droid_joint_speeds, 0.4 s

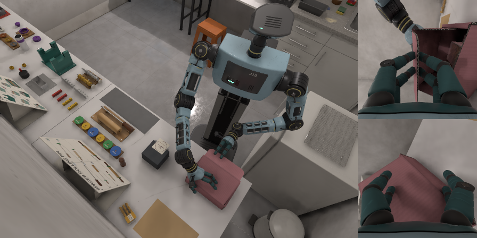R joints 38 3 -33 57 60 -63 89, 574 41 115, 17 69 -71, 35 -71 -61, 100, tips 19 -58 131, 19 58 131, -19 63 130, -19 -58 131. L joints -7 29 -61 104 -100 -53 112, 404 43 161, 97 -22 8, 8 -2 -100, 0, tips 19 4 130, 19 -10 131, -19 -10 131, -19 4 129. Torso joints 811. Base. Camera 953 -18 1253, -51 -17 -84, -42 91 7

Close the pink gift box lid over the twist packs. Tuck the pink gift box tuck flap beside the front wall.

[-0.01, 0.00, 0.00, 0.02, 0.00, 0.00, 0.01, 0.10, 0.000, 0.000, 0.000, 0.000, 0.000, 0.000, 0.000, -0.009, 0.001, 0.000, 0.000, 0.000, 0.00, -0.01, 0.00, -0.01, -0.02, -0.01, 0.01, 1.00, 0.000, -0.003, -0.001, 0.000, 0.000, 0.000, 0.000, -0.002, 0.002, 0.000, -0.002, -0.003, 0.000, 0.000, 0.000, 0.000]
